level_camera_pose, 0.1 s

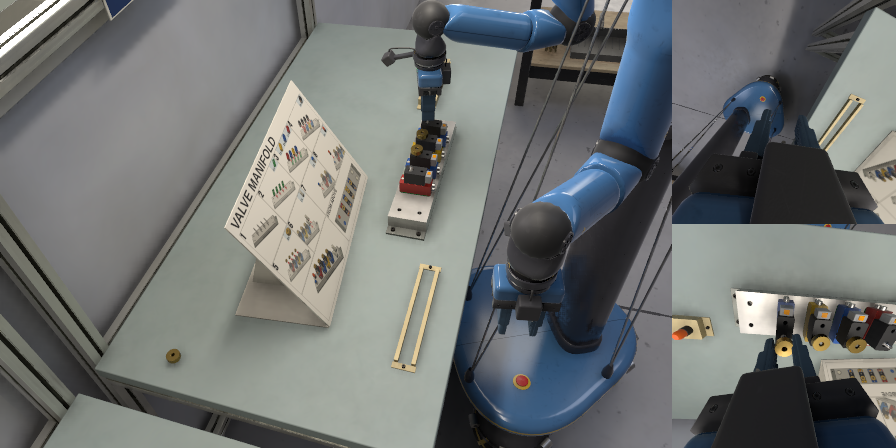R 138 825 1099, 0 100 0, -4 0 -100, 24. L 217 813 513, 0 100 0, -99 0 13, 36. Base. Camera 953, -6 73 68, 100 9 0
R535706525500600500496500400024 L554703378500600500401500513036 B500500500

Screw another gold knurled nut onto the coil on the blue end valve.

R535707525500600500496500400000
